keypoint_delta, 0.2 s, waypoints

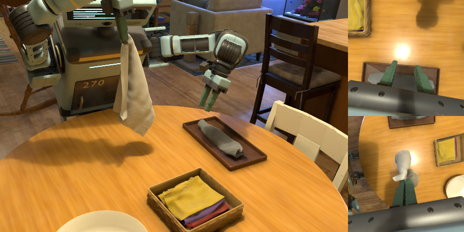R -139 278 1034, 16 98 7, 58 -3 -82, 2. L 139 541 1118, -34 92 -19, -36 6 93, 40. Base. Camera 717, 2 47 88, 100 -5 0

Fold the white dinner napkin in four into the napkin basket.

R500500499495501499506499496 L503503500480491501483492492 B500500500
